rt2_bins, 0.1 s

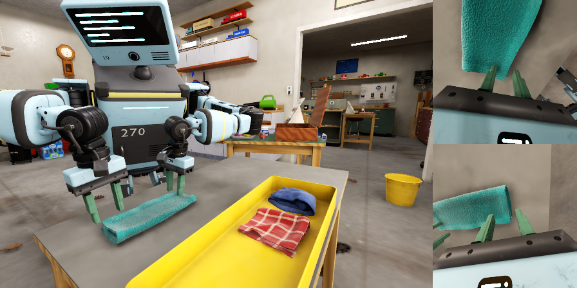R 525 -172 66, -6 11 -99, 38 -92 -12, 45. L 403 27 32, -12 -6 -99, -86 -49 13, 34. Base. Camera 1040 -161 302, -86 47 -18, 48 87 -2

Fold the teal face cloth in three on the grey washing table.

0 128 128 128 128 128 128 151 128 128 126 128 128 128 176 128 128 128
